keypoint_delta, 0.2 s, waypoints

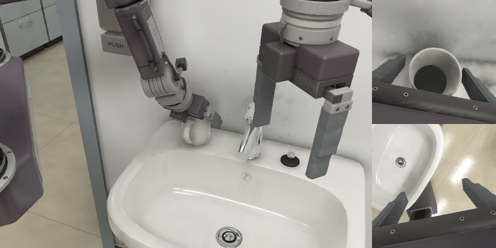R 135 283 389, 0 100 0, 39 0 -92, 110. L 36 530 836, 34 72 60, 87 1 -50, 110. Camera 1422, 0 55 83, 100 0 0

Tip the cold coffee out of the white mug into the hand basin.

R499500500 L499500500467499520537500481
